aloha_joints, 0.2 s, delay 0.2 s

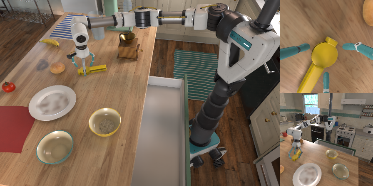R joints 78 41 -65 43 -123 88 -84, 713 -483 189, 9 -24 -97, -13 -96 23, 86, tips 0 -50 200, 43 25 200, -43 25 200. Torso joints 409. Base. Camera 719 463 971, -25 -60 -76, -93 37 1
[1.353, 0.722, -1.143, 0.751, -2.139, 1.531, -1.467, 0.49, 0.000, -0.050, 0.200, 0.043, 0.025, 0.200, -0.043, 0.025, 0.200, 0.409, 0.000, 0.000, 0.000]

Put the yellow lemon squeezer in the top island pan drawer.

[1.332, 0.723, -1.145, 0.753, -2.139, 1.505, -1.459, 0.41, 0.000, -0.041, 0.200, 0.035, 0.021, 0.200, -0.035, 0.021, 0.200, 0.409, 0.000, 0.000, 0.000]
